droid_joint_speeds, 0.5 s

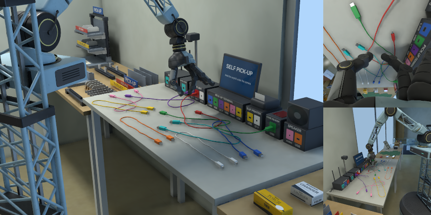R joints -3 50 -25 104 12 31 8, 663 -232 129, -9 -20 -98, 85 -53 3, 21, tips 0 -23 176, 30 125 157, 0 21 178, -30 122 159. Torso joints 634. Base. Camera -932 -1194 705, 78 53 -33, 55 -83 -4

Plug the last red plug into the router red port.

[0.03, 0.17, -0.21, -0.26, 0.56, 0.44, 1.10, 0.86, 0.000, 0.000, 0.000, 0.000, 0.000, 0.000, 0.000, 0.000, 0.000, 0.000, 0.000, 0.000, 0.000, 0.000, 0.000, 0.000]
